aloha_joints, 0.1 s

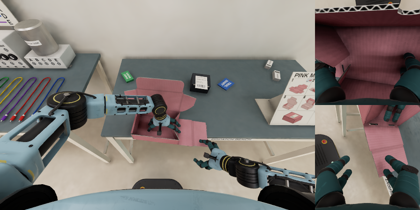R joints -18 81 -49 131 -16 -26 117, 288 -219 822, 51 36 -78, 85 -35 39, 78, tips 19 -47 131, 19 47 131, -19 47 131, -19 -47 131. L joints 68 11 -104 78 77 -61 -26, 415 -36 816, -4 -16 -99, 12 98 -17, 112, tips 18 83 120, 19 -84 120, -19 -82 121, -19 85 119. Torso joints 774. Base. Head 0 55. Camera 122 -1 1463, 57 0 -82, 0 -100 0
[1.180, 0.192, -1.810, 1.369, 1.336, -1.062, -0.453, 1.00, 0.018, 0.083, 0.120, 0.019, -0.084, 0.120, -0.019, -0.082, 0.121, -0.019, 0.085, 0.119, -0.308, 1.407, -0.855, 2.280, -0.282, -0.458, 2.040, 0.70, 0.019, -0.047, 0.131, 0.019, 0.047, 0.131, -0.019, 0.047, 0.131, -0.019, -0.047, 0.131, 0.774, 0.000, 0.000, 0.000, 0.001, 0.960]

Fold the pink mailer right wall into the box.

[1.139, 0.218, -1.797, 1.359, 1.353, -0.993, -0.499, 1.00, 0.019, 0.079, 0.123, 0.019, -0.083, 0.121, -0.019, -0.082, 0.121, -0.019, 0.077, 0.122, -0.509, 1.143, -0.863, 2.154, -0.878, -0.671, 2.277, 0.70, 0.019, -0.048, 0.131, 0.019, 0.046, 0.131, -0.019, 0.048, 0.131, -0.019, -0.047, 0.131, 0.773, 0.000, 0.000, 0.000, 0.003, 0.959]
